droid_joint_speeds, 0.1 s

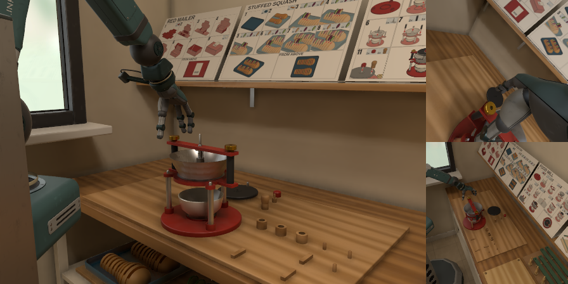R joints 29 5 126 12 0, 479 -219 234, 0 0 -100, 87 -49 0, 96, tips 15 -12 123, 24 102 125, 7 107 125. Torso joints 650. Base. Camera -472 -366 382, 98 4 -18, 4 -100 0

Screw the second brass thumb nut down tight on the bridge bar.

[-0.04, -0.03, 0.00, -0.01, -0.46, 0.23, 0.000, 0.000, 0.000, 0.000, 0.000, 0.000, 0.000, 0.000, 0.000, 0.000, 0.000, 0.000, 0.00]
